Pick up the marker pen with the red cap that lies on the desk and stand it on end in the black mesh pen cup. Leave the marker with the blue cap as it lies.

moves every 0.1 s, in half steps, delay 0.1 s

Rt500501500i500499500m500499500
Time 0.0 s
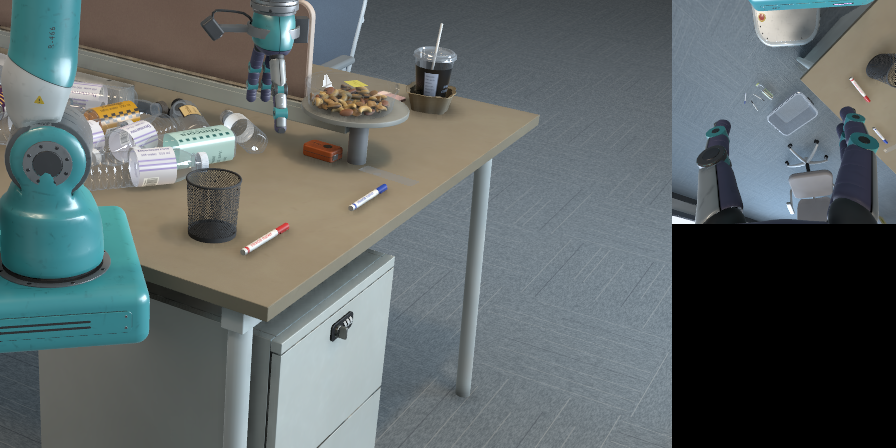C524 R487612593500600500472500596106t500437622i510562623m490562623e422553582

R500508513500498500500t500509500i500491500m500491500
R502520536500494500500t500512500i500488500m500488500
R503534561500488500500t500511499i500489499m500489499
R504544578500484500500t500508499i500490499m500490499
R504550587500484500500t500507500i500489500m500489500
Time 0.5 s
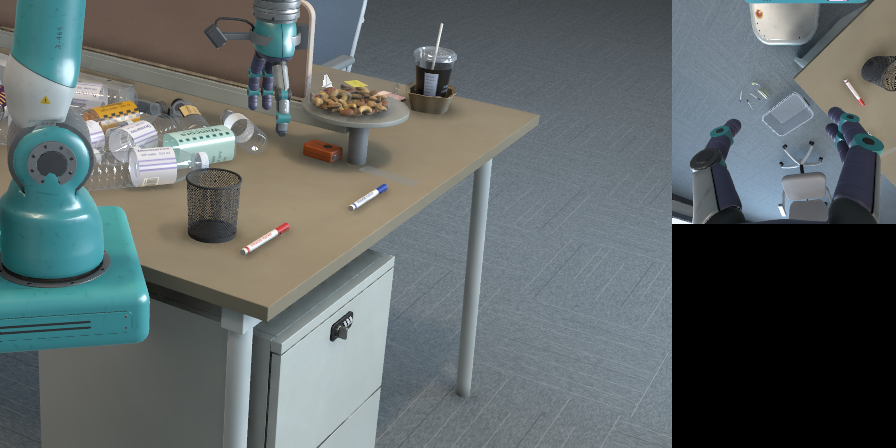C524 R487617602500600500467500594086t500449622i510550623m490550623e424553582

R505554591502482501500t500506500i500488500m500488500
R505554589502482501500t500506500i500488500m500488500
R503554588502482499500t500507500i500488500m500488500
R503556588502482499500t500508500i500488500m500488500
R504558587502480499500t500508500i500488500m500488500
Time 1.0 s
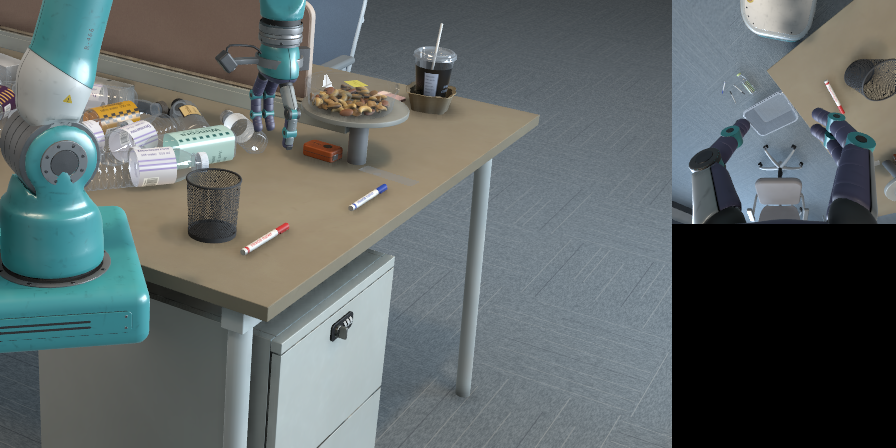C524 R488633627500600499451501587057t500460622i510531623m490531623e436556593

R506560585502480501500t500509500i500488500m500488500
R506560585502480501500t500509500i500495500m500495500
R504562585502480499500t500511500i500495500m500495500
R504564585502478499500t500512500i500497500m500497500
R506566581502478499500t500504499i500496499m500496499
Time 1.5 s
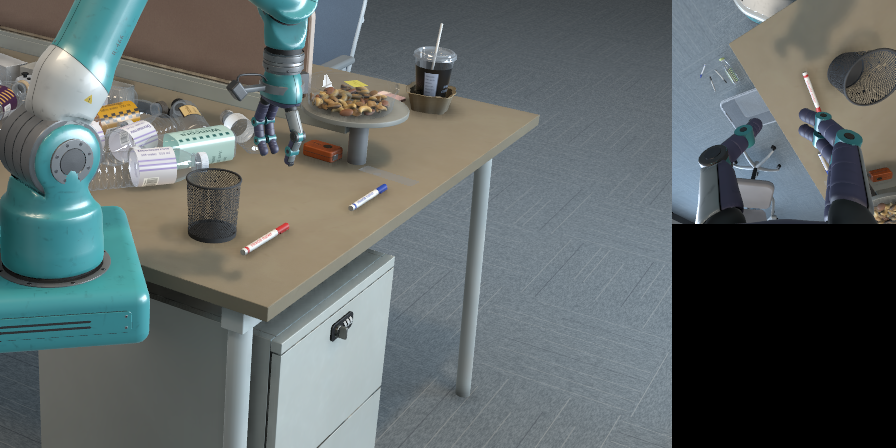C524 R489647647500600499437500578035t500472622i510521623m490521623e445561605

R506568579502478501500t500514495i500487496m500487496
R505570576502476501500t500503500i500498500m500498500
R503574574502474499500t500513497i500492498m500492498
R505578570502474499500t500498502i500505502m500505502
R504584564501472498500i500505501m500505501
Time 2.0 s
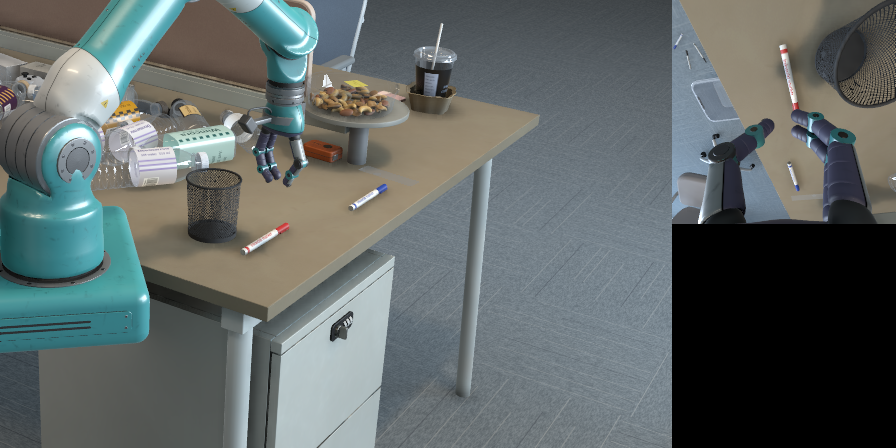C524 R490665667500600500422500563013t500485620i510513622m490513622e453574621

R504578549500474500500
R503566532502478501500
R503542518502486499500
R502518507
hold
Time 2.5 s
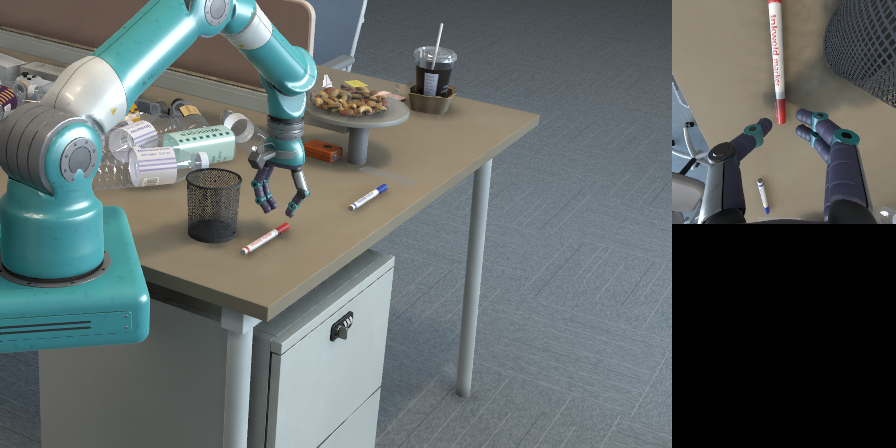C524 R491681677500600499412500548024t500481622i510518623m490518623e458589632

hold
hold
R500504500
R502522501
R506538502
R506540502
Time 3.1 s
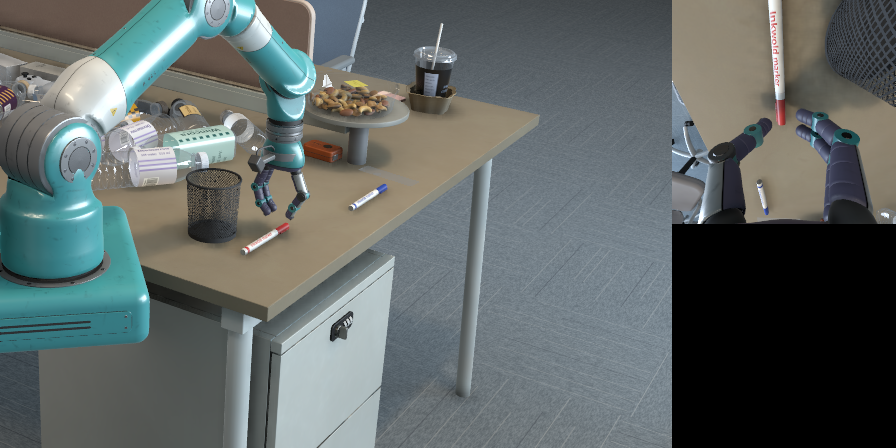C524 R491683677500600500412500548024t500481622i510519623m490519623e458590633

R502530501
R500516500
hold
hold
Rt500503501i500497501m500497501
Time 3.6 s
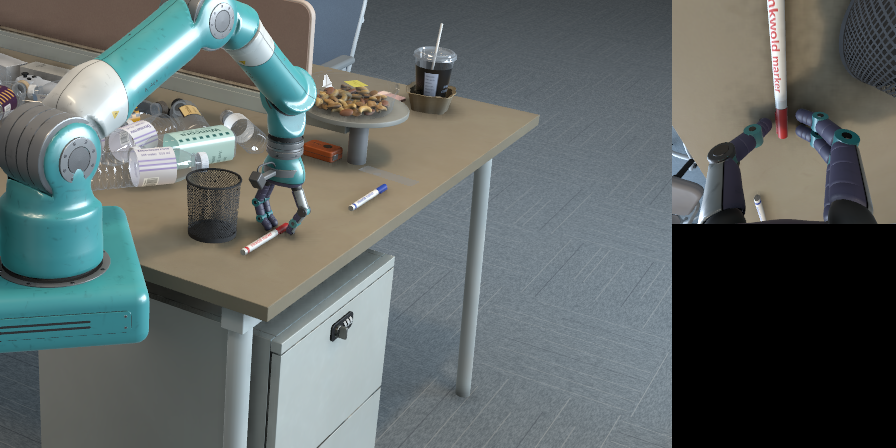C524 R491689677500600500412500548024t500480622i510518623m490518623e459594634

Rt500504500m500496500
Rt500505500i500496500
Rt500506500i500495500m500495500
Rt500505500i500495500m500496500
Rt500505500i500495500m500496500
Rt500505500i500495500m500495500
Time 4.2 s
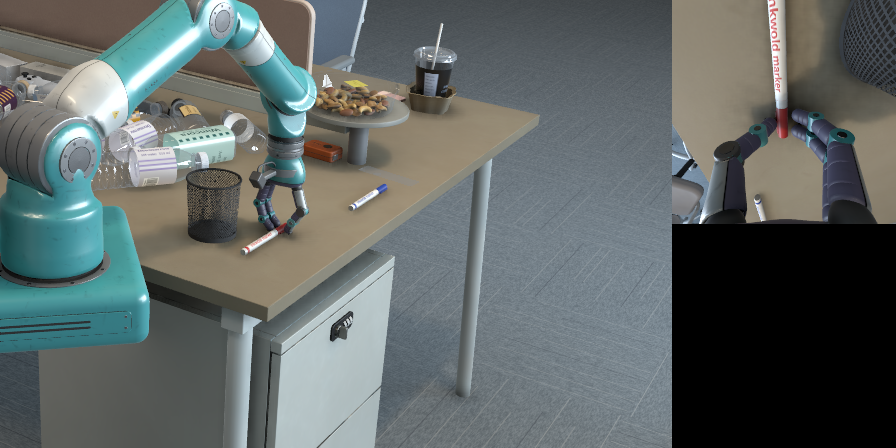C524 R492689677500600500412500548013t500486622i510514623m490513623e459594634

Rt500505500i500495500
Rt500505500i500495500m500495500
Rt500502499i500499499m500499499
R498506499t500505497i500497498m500497498
Rt500507497i500496498m500496498
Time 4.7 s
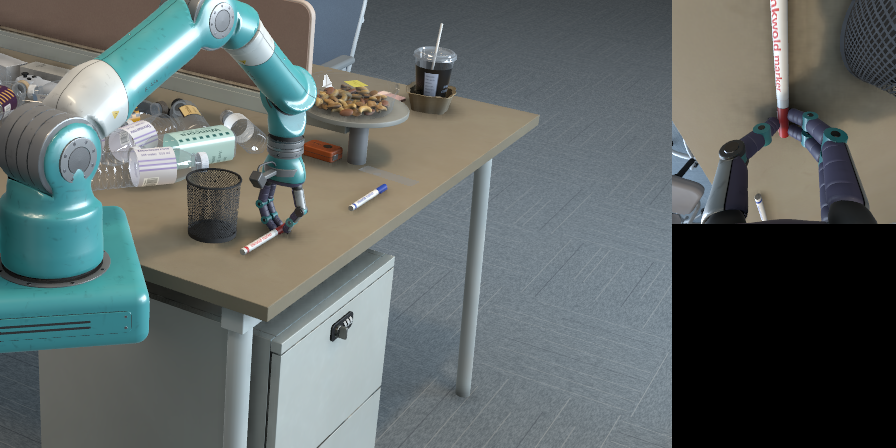C524 R492689677501600500412501548007t500489623i510510624m490510624e459594634

hold
Rt500506498
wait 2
R498476499502502501500
R498446499502504499500
R498416499509508492500
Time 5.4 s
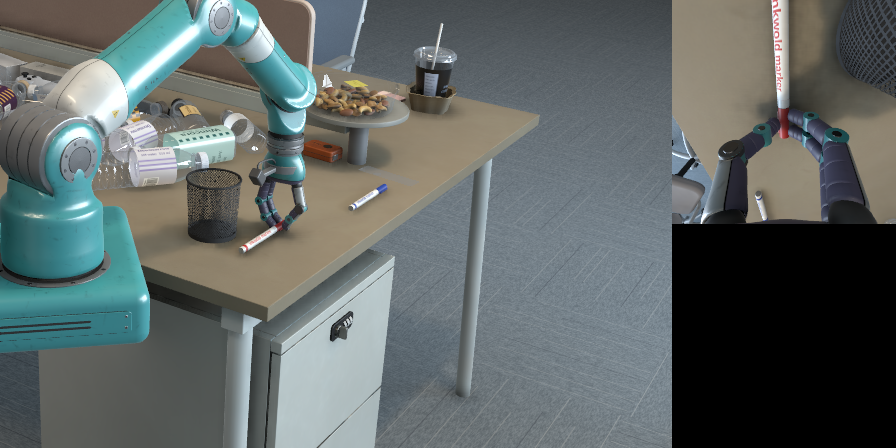C524 R491686677501600501412500548006t500490622i510510623m490510623e459592634

R496400499513512485500
R492396498518516482500
R488402497521518479500
R482412497521518477500
R478420498521518477500
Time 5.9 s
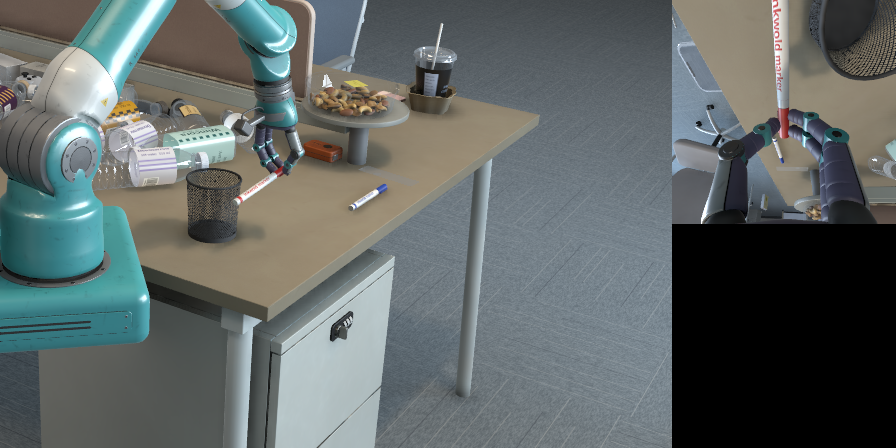C524 R490661677517598514420505560006t500490622i510510623m490510623e449574623

R473430498521518477500
R473440500521520477500
R471450500521520477500
R471458498521520479500
R470466497521520479500
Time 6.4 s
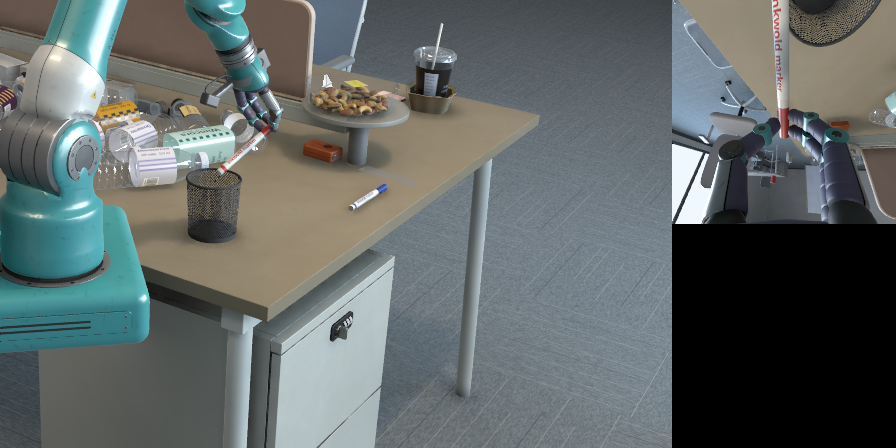C524 R483644677540587527432508573006t500490622i510510623m490510623e436561612

R471472498521520477500
R473480500521520477500
R477484500521520477500
R481490501523520478500
R485494502523520478500
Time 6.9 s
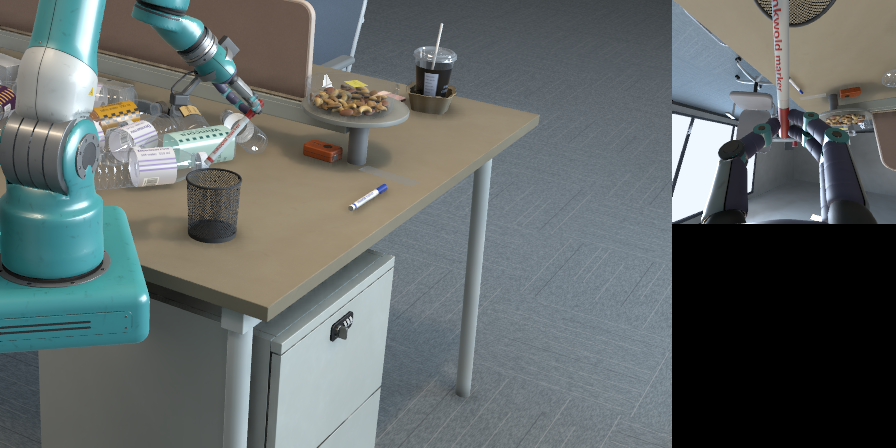C524 R477638676562571533448505585006t500490622i510510623m490510623e428558607

R491498502520516481500
R496500501515512484500
hold
R500500500503502497500
R500500500
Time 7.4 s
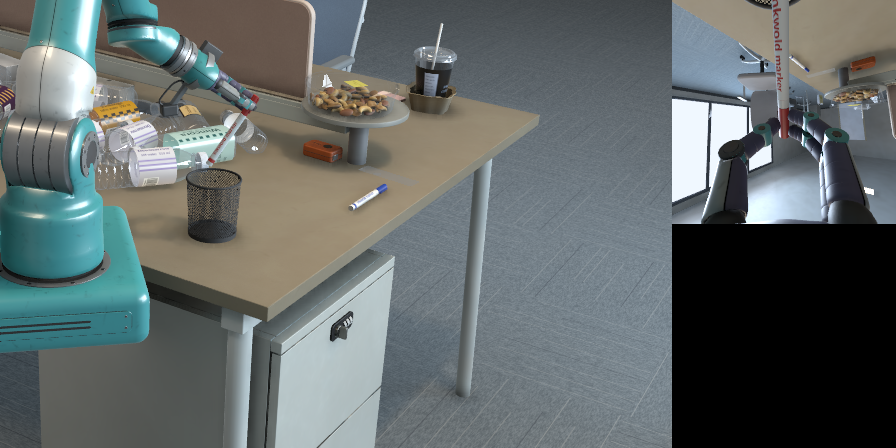C524 R475637677574557535457500590006t500490622i510510623m490510623e425559610

R500500500
R500504500
R498522493502506492500
R492544485507514483500
R486562483509518476500
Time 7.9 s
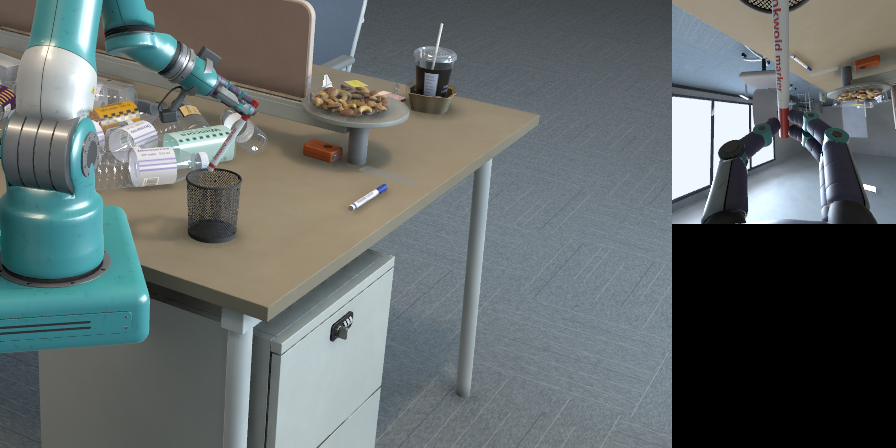C524 R475640675577554533460500592006t500490622i510510623m490510623e425560612

R482572484510520472500
R479580486508520471500
R479578488508520471500
R484560491507516477500
R489540495504510485500
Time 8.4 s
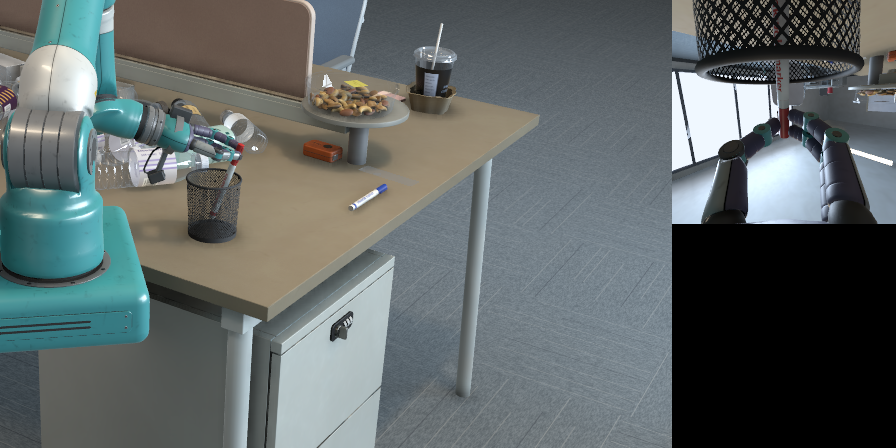C524 R470659672593530522477500597006t500490622i510510623m490510623e419577636

R495520496502506494500
R499506498
R501500498500500500500
hold
hold
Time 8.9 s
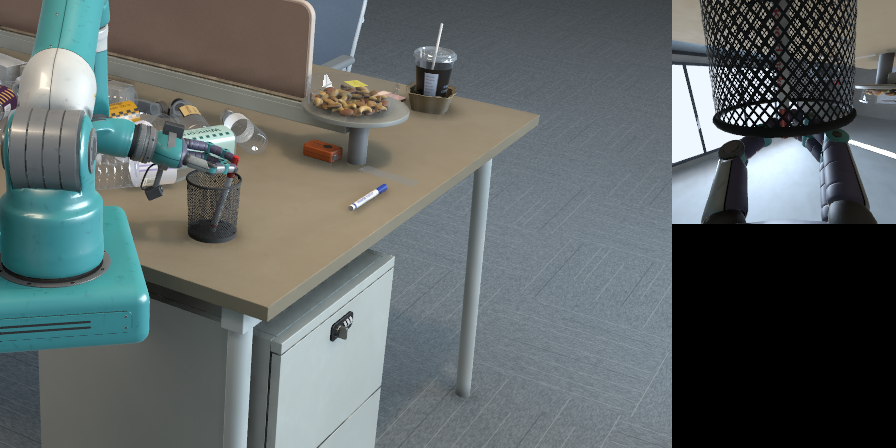C524 R469662671595526519480500598006t500490622i510510623m490510623e416584642

Rt500504499i500496499m500497499
Rt500501500i500499500m500499500
Rt500499500i500501500m500501500
Rt500498500i500502500m500502500
Rt500497500i500504500m500504500
Rt500496500i500505500m500505500
Rt500496500i500504500
hold
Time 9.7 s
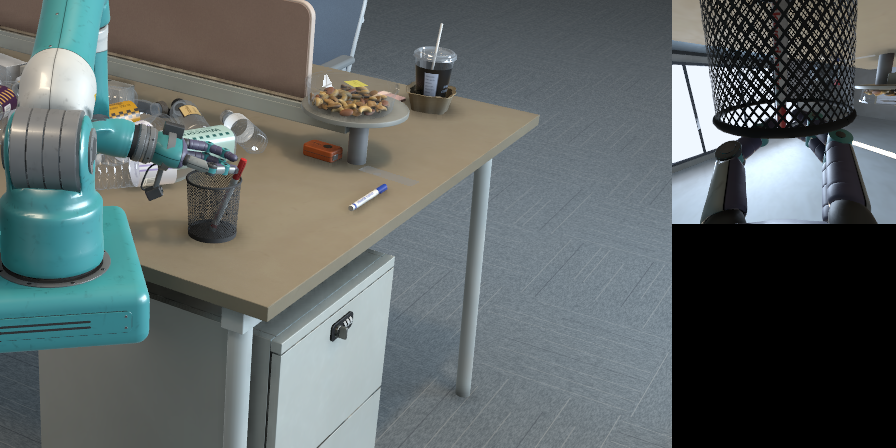C524 R469662671595526519480500598015t500485622i510515623m490514623e416584642

hold
Rt500499500
R498496499t500496500i500503500m500504500
R488476499498500506500
R474450495497500512500i500503500
R461426491496500520500t500490500i500510500m500510500
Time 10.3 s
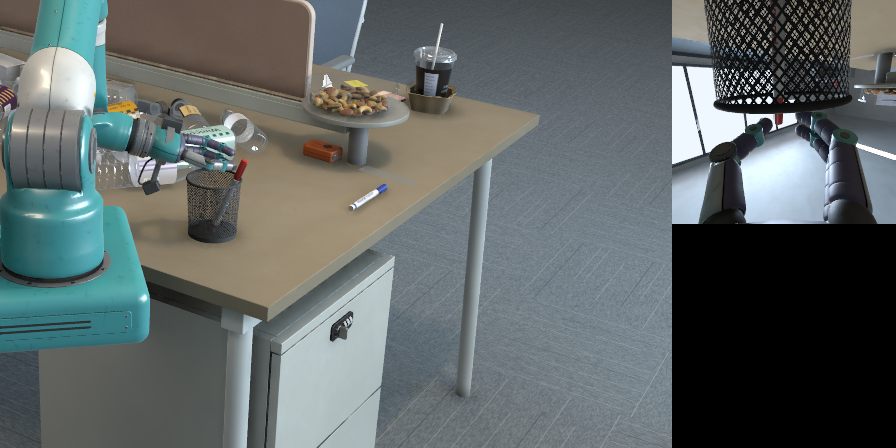C524 R468659671594528519480500598024t500480623i510518623m490519623e416582640

R453410490495500526500t500490500i500511500m500510500
R453410490495500526500
R460422493495500524500
R478454496497500516500
R494482500
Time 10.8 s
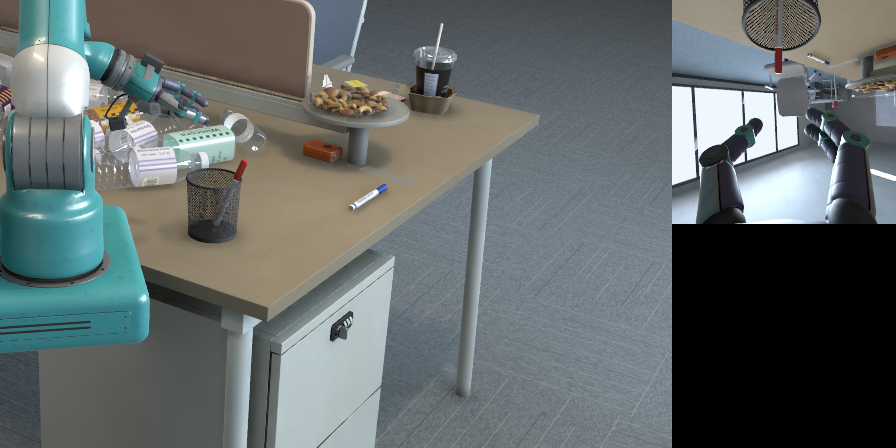C524 R456639668586548518480500598044t500471623i510529623m490528623e414562618

hold
hold
hold
hold
hold
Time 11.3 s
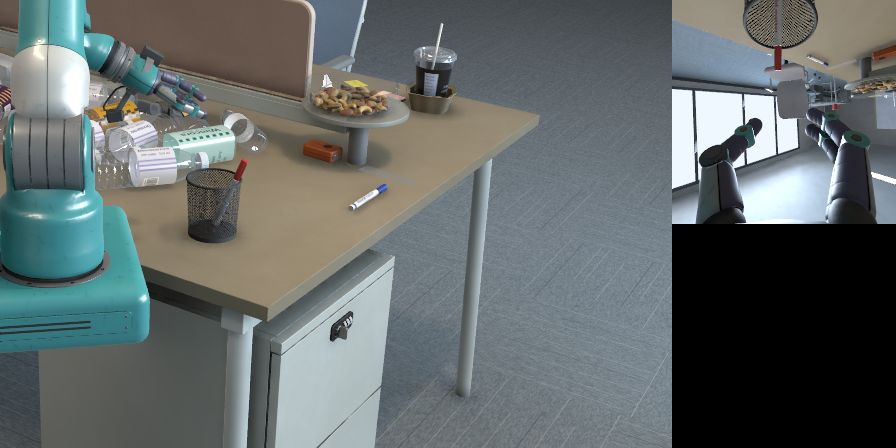C524 R456638669585549518480500598044t500470623i510529623m490529623e414561615

hold
hold
hold
hold
hold
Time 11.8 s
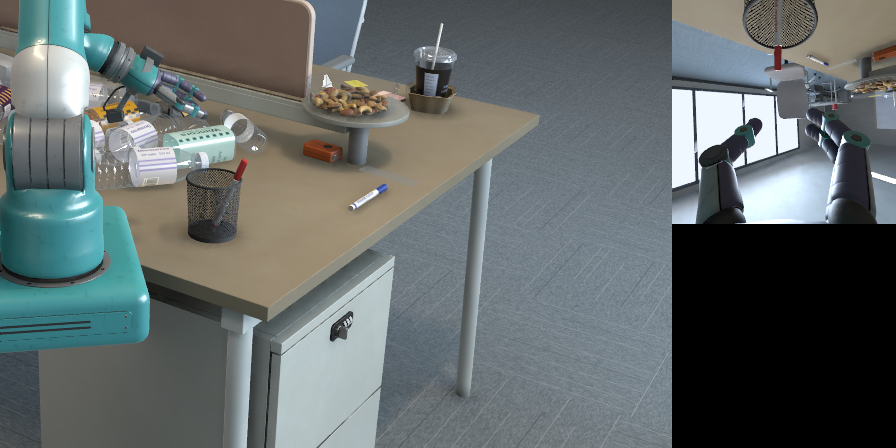C524 R456638669585549518480500598044t500470623i510529623m490529623e414561615

done
